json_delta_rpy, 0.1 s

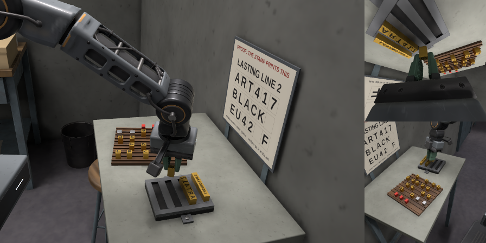R 563 81 945, 5 29 -95, -97 23 2, 15. Camera 512 -533 1369, 9 89 -45, 99 -6 8

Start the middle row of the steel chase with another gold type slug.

{"arm": {"position": {"x": 1.5, "y": -8.8, "z": -0.1}, "rotation": {"roll": 0.9, "pitch": -0.4, "yaw": 4.2}, "grip": 0.00}}
